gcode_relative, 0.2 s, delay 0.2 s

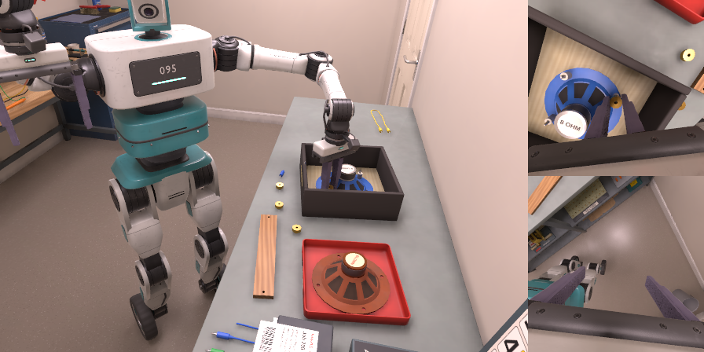R 297 -326 360, 0 0 -100, 0 -100 0, 128. L 481 344 54, 0 0 -100, -8 -100 0, 24. Base. Camera 1122 -373 717, -67 49 -55, 58 82 2

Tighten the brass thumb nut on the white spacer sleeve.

T2 G91 G1 X-0.5 Y-0.3 Z0.2 A0.1 B0.0 C23.3 S34.3
